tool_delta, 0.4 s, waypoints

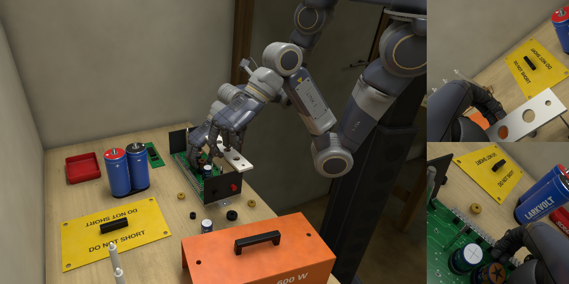R -23 557 801, 0 100 1, -84 0 -54, 40, tips 14 19 124, 24 74 125, 6 74 126, -10 40 66, -22 39 60. L 42 369 586, 0 100 0, 89 0 45, 30, tips 16 -23 124, 23 -68 126, 7 -68 125, -10 -43 56, -22 -42 51. Base. Camera 611, 1 51 86, 100 -3 0

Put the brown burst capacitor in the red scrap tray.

R499500500500500500489t501506500i500496500m500494499r500500500l500499499 L500500500500500500485t503474492i498514496m499512496r500500500l501500500 B500500500
